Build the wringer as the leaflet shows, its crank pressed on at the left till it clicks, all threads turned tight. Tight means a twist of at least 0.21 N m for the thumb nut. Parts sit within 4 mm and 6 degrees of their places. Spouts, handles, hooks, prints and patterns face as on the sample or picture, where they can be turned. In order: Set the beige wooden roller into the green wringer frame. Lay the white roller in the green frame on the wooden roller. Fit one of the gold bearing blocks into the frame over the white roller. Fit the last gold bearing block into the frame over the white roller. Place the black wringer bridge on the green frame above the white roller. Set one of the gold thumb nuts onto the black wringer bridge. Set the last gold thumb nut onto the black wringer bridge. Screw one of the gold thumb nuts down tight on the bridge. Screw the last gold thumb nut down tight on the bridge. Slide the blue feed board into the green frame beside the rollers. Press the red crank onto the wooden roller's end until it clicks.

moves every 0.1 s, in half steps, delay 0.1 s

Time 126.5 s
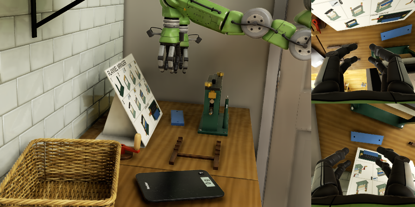C516 R526587689500600500519500402066t518459647i518541646m482541646r482459646e602536683 L513574631500600500534500594027t519522647i518478646m482478646r482522647e584527604

R511590507500404502500
R511590507502402502500
R509592507502402502500
R506592506500406500500
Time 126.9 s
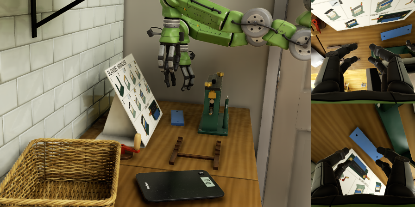C516 R528606691500600500578500437066t518459647i518541646m482541646r482459646e605544683 L513574631500600500534500594027t519522647i518478646m482478646r482522647e584527604

R506588504500418500500
R504576502500434502500
R504554502500456502500
R504530502500476502500
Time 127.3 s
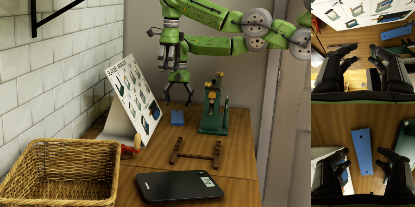C516 R528624691500600500599500487066t518459647i518541646m482541646r482459646e605550684 L513574631500600500534500594027t519522647i518478646m482478646r482522647e584527604

R504514500500490502500
R504508500500496500500
hold
hold
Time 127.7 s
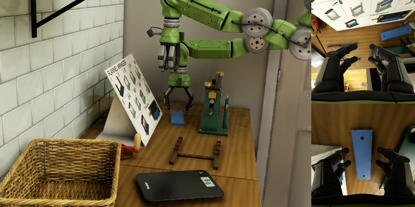C516 R528627692500600500600500495066t518459647i518541646m482541646r482459646e605551684 L513574631500600500534500594027t519522647i518478646m482478646r482522647e584527604

hold
hold
R504508498
R504518498502498500500
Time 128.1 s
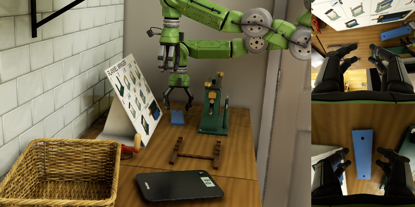C516 R528628692500600500600500495066t518459647i518541646m482541646r482459646e605551684 L513574631500600500534500594027t519522647i518478646m482478646r482522647e584527604

R502526500
R502528500
R502524500
R504518500
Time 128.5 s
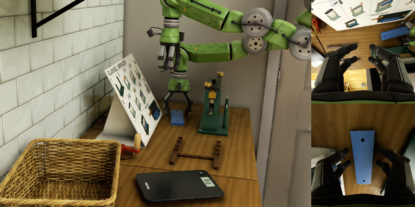C516 R528634692501600500600500496066t518459647i518541646m482541646r482459646e603553684 L513574631500600500534500594027t519522647i518478646m482478646r482522647e584527604

R504508500
R504502500500500502500
R502498498
hold
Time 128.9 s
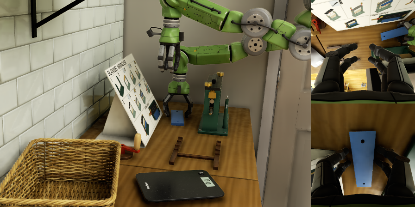C516 R528635692500600500600500496066t518459647i518541646m482541646r482459646e603554684 L513574631500600500534500594027t519522647i518478646m482478646r482522647e584527604

hold
hold
Rt500506500i500494500m500494500r500506500 L499498486
R504500500t500511500i500489500m500489500r500511500e494496500 L498498472e491512489
Rt500512500i500488500m500488500r500512500e496500500 L495498452
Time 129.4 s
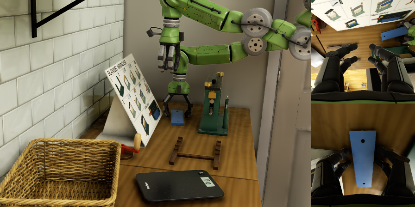C516 R528635692500600500600500496064t518460647i518540646m482540646r482460646e603554684 L513574630500600500534500594027t519522647i518478646m482478646r482522647e584527604

Rt500503500i500494500m500494500r500505500 L490500437
Rt500509498i500484497m500485497r500514497 L487498433
Rt500518494i500472491m500473492r500526492 L490498437
Rt500523492i500466488m500467489r500533488 L493498452
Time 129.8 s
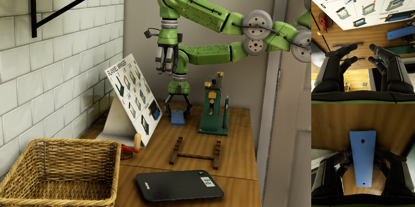C516 R528635692500600500600500496050t518467647i518534647m482533646r482467647e603554684 L510574619500600501534499594027t519522647i518478646m482478646r482522647e583529598

R502498500r500532489 L498500468
R502486500i500468489 L501500486
R504468500
R506444496500502500500
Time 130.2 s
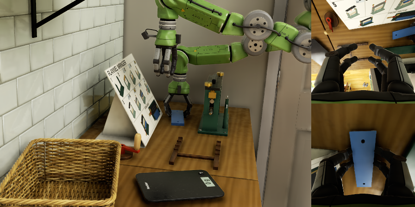C516 R528635691500600500600500496048t518469646i518533646m482532646r482469646e603554684 L509574611500600501534499594027t519522647i518478646m482478646r482522647e583529595

R507424491500504500500
R509402481500506500500
R510390473500508500500
R510382469500508500500
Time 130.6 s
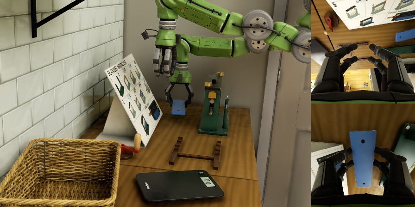C516 R529620690499600501600501493048t518469646i518533646m482532646r482469646e607550683 L509574611500600500534500594027t519522647i518478646m482478646r482522647e583529595

R512380469498508498500
R510380469498510498500
R510380471500510498500e493448488
R510380473500508498500e487448489
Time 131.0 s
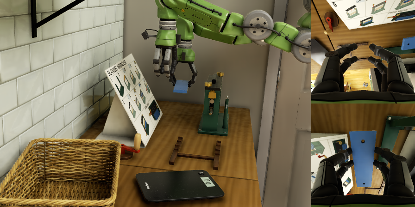C516 R531596683499600500599501487048t518469646i518533646m482532646r482469646e609541680 L509574611500600500534500594027t519522647i518478646m482478646r482522647e583528595

R508384475500508500500
R509400481
R507418487500504498500e484454495
R505442492498504498500
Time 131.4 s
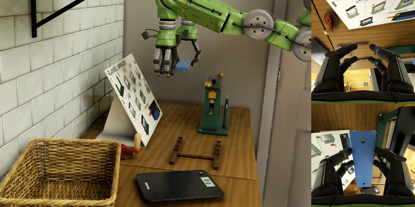C516 R532573678499600501598501481048t518469646i518533646m482532646r482469646e608530678 L509574611500600500534499594027t519522647i518478646m482478646r482522647e583528595

R504462494
R504480498
hold
hold
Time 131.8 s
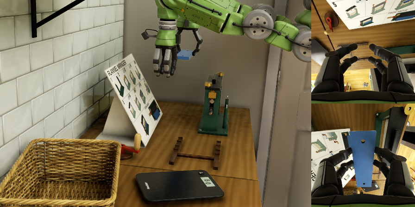C516 R532564677499600500598501480048t518469646i518533646m482532646r482469646e607525678 L509574611500600500534500594027t519522647i518478646m482478646r482522647e583528595

hold
B497501500
B488502500
B475504501
B462506502
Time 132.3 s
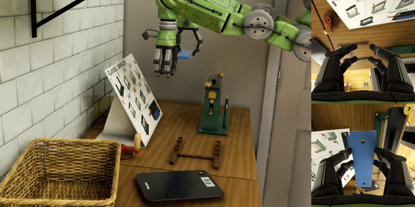C516 R533565677500600500598500480048t518469646i518533646m482532646r482469646e608525677 L510575611501600500534500594027t519522647i518478646m482478646r482522647e585528594

B451508502
B443510501
B437511501
B435511502
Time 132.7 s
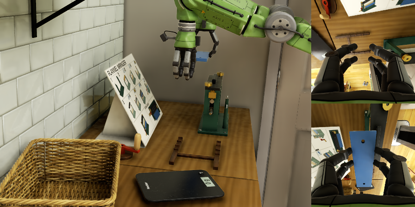C516 R552564669500600500598500480048t518469646i518533646m482532646r482469646e627525670 L529574603500600500533500594027t519522647i518478646m482478646r482522647e604528587

B437510502
B442509502
B448508502
B457507502
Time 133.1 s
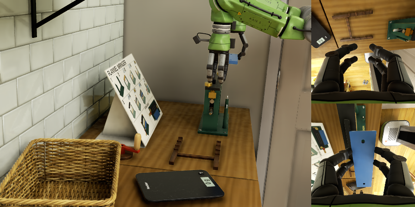C516 R577564658499600500598501481048t518469646i518533646m482532646r482469646e651525660 L555574592500600501533499594027t519522647i518478646m482478646r482522647e628528577

B469505501
B482503500
hold
hold
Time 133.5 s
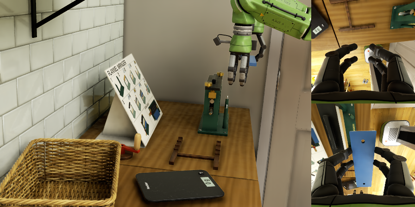C516 R591564653499600500598501481048t518469646i518533646m482532646r482469646e664525655 L569574587500600501533499595027t519522647i518478646m482478646r482522647e641528572

hold
hold
hold
hold
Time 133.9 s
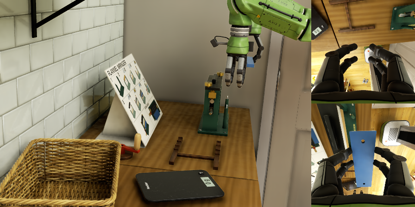C516 R588565654500600500598500481048t518469646i518533646m482532646r482469646e664525655 L566575588501600500533500595027t519522647i518478646m482478646r482522647e641528572

hold
hold
hold
hold
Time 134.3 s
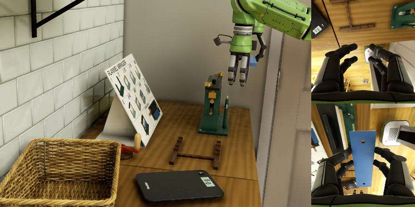C516 R591564653499600500598501481048t518469646i518533646m482532646r482469646e665525655 L568574587500600500533500595027t519522647i518478646m482478646r482522647e642528572

R497512508 L505506514500494504500
R499522514 L516510527503488512500
R499540522 L531516542505480520500
R500558532 L542522553508472526500
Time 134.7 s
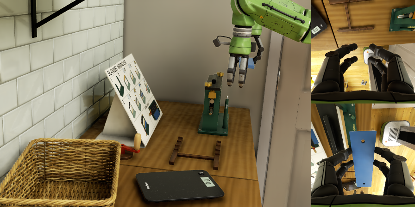C516 R589567655500600500598500481048t518469646i518533646m482532646r482469646e664527655 L568576590497600501529500596027t519522647i518478646m482478646r482522647e644532573

R503578546 L550530561512462533500
R506590556500500500500 L556532562517456537500
R512594559 L560534558521456539500
R518590555 L560530552525456540500
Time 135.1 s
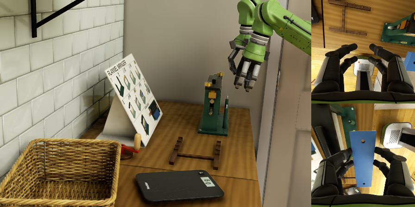C516 R589582663500600500598500481048t518469646i518533646m482532646r482469646e664537659 L577581602473596506504495600027t519522647i518478646m482478646r482522647e661551574

R521580543 L559530546531456540500
R520564529 L559526542535458538500
R513544513 L557528542537460538500
R506526502 L555528542539462537500
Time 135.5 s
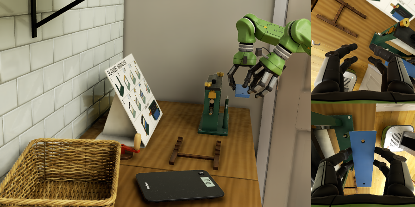C516 R592600673500600499598500481048t518469646i518533646m482532646r482469646e668548663 L588587612445583511478472594027t519522647i518478646m482478646r482522647e683569571

R502512496 L553528543543466537500
R502506498 L549528545545468537500
L547530549547470537500
L546532553551474537500
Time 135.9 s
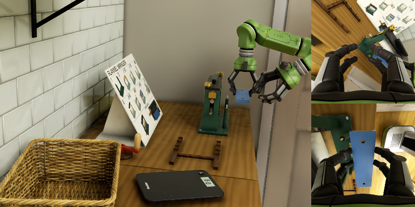C516 R593604673500600500598500481048t518469646i518533646m482532646r482469646e669551663 L599593621422561515467440573027t519522647i518478646m482478646r482522647e701580562

L540534559553478537500
L535534566552482535500
L525534572552486535500
L515534577552490533500
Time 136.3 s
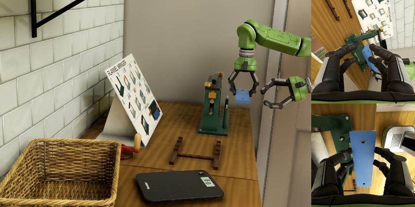C516 R593604673500600500598500481048t518469646i518533646m482532646r482469646e669551663 L607599633407533518477412541027t519522647i518478646m482478646r482522647e705586557

L503530576548494529500
L494524567540498523500
Rt500521494i500467489 L491514547527500516500
L492506527517500509500
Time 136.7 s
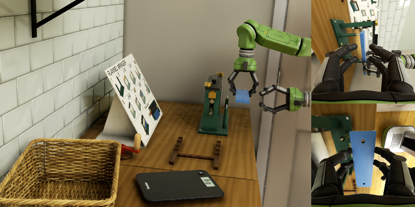C516 R593604673500600500598500481048t518469646i518533646m482532646r482469646e669551663 L608605649402506519495400508027t519522647i518478646m482478646r482522647e700589567

L495502510508500503500
L498500504504500502500
L500500500
hold
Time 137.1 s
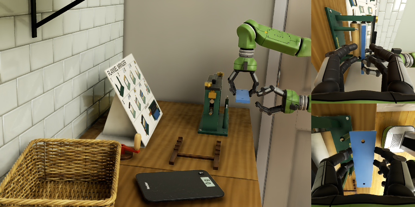C516 R593604673500600500598500481048t518469646i518532646m482532646r482469646e669551663 L606606653402501519500400501027t519522647i518478646m482478646r482522647e698589572

hold
hold
Re494506500 L488498501e496514504
L472496504
L460496505
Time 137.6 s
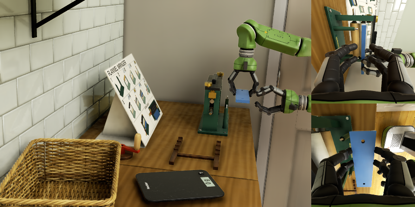C516 R593604673500600500598500481048t518469646i518532646m482532646r482469646e669551663 L605606654402501519500400500027t519522647i518478646m482478646r482522647e697589573

L456496505
L464500504
L476498504
L488498501
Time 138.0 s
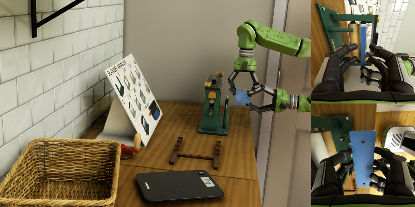C516 R593604673500600500598500481048t518469646i518532646m482532646r482469646e669552663 L596606655402500519500400500027t519522647i518478646m482478646r482522647e694589577

hold
hold
hold
L502498500t500495500i500505500m500504500r500495500
hold
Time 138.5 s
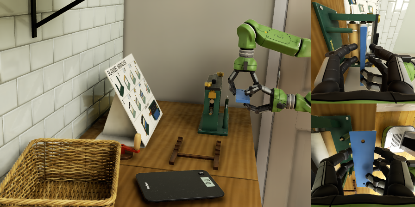C516 R593604673500600500598500481048t518469646i518532646m482532646r482469646e669552663 L595606656402501519499400500027t519522647i518478646m482478646r482522647e693589577

Lt500494500m500504500r500495500
Lt500494500i500505500m500504500r500495500
L502498498t500495500i500505500m500504500r500495500
Lt500495500i500505500m500504500r500495500
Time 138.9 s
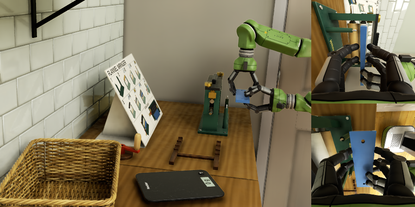C516 R593604673500600500598500481048t518469646i518532646m482532646r482469646e669552663 L595606656402501519499400500015t519515647i518484646m482482646r482516647e693589578

Lt500495500i500505500m500504500r500495500
Lt500499500i500500499m500504500r500495500
Lt500500499i500500499m500505500r500498500
Lt500488494i500516493m500514494r500486493
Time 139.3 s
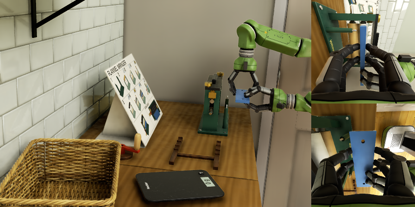C516 R593604673500600500598500481048t518469646i518532646m482532646r482469646e669552663 L595606656402501519499400500010t519512647i518486647m482486647r482512647e693589578

Lt500478489i500530485m500527485r500472484
Lt500471484i500539476m500537476r500463475
Lt500472484
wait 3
Rt500511498i500483496m500483496r500516496
Rt500501500i500499500m500499500r500501500
R502496498t500499500i500501500m500501500r500499500
Rt500499500i500501500m500501500r500499500
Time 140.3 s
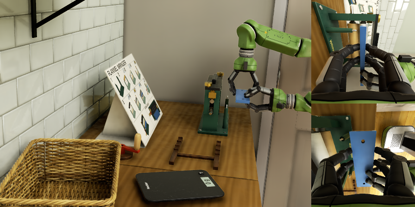C516 R593604673500600500598500481050t518468646i518534646m482534646r482467646e669552663 L594606656402501519499400500005t519509646i518488646m482488646r482510646e693589578

Rt500498500i500501500m500501500r500498500
R502496498t500497500i500502500m500502500r500498500
R502486498t500492500i500508500m500508500r500492500
R504474500i500508500
R507472510i500505500m500505500
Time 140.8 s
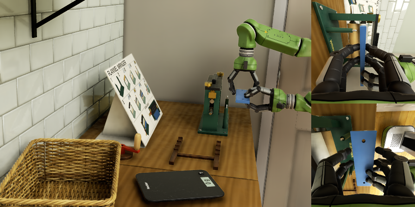C516 R593603673500600500598500481058t518463646i518538646m482537646r482464646e669551663 L595606656402501519499400500005t519509646i518488646m482488646r482510646e693589578

R512476525t500498500i500501500m500501500 L500496500
R517472547500502498500 L486492503
R520466565 L470490506
R517462567 L451496511
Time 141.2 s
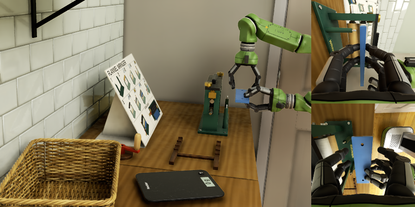C516 R595597678500600500598500481068t518458646i518542646m482542646r482459646e670548665 L593605656402501519500400500005t519509646i518488646m482488646r482510646e693589578

R510464561 L441506512
R503468544 L450512507
R500478524 L470512498
R501486508 L486508495
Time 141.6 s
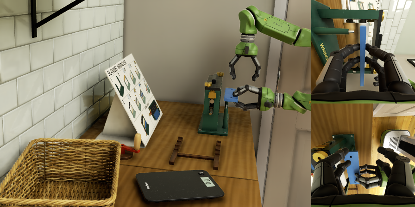C516 R597590691500600499598499480068t518458646i518542646m482542646r482459646e670543671 L582606659402500519500400500005t519509646i518488646m482488646r482510646e686586585

L496500494
R504494498 L500498496
hold
hold
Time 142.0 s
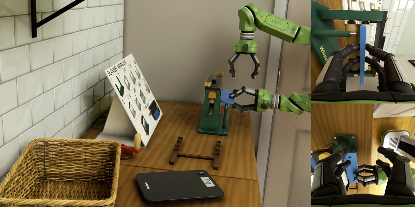C516 R597589693501600499598499480068t518458646i518542646m482542646r482459646e669542672 L580607658402500519500400500005t519509646i518488646m482488646r482510646e685586585

Li500537477m500536475
hold
hold
hold
